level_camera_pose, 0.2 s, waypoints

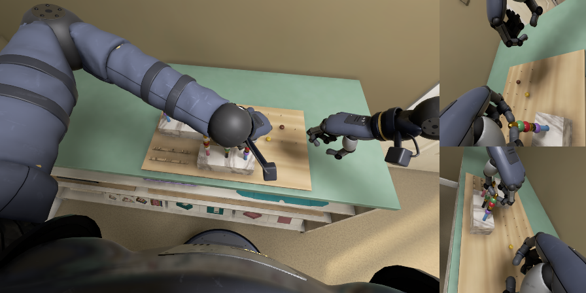R 269 448 252, -5 100 -5, -74 0 68, 9, tips 18 30 106, 18 64 108, 6 44 74, -10 40 66, -21 39 60. L 78 454 280, -16 97 19, -80 -1 -61, 2, tips 19 -34 106, 18 -57 108, 6 -45 63, -11 -43 55, -22 -42 51. Base. Head 8 60. Camera 609, 0 86 50, 100 0 0
R567612313495600495426500568009t500500500i500500500m500500500r500500500l500500500 L519614320484597519420499439002t500500500i500500500m500500500r500500500l500500500 B500500500 E500500

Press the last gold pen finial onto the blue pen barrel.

Rr500499499 L519614320484597519420499439001
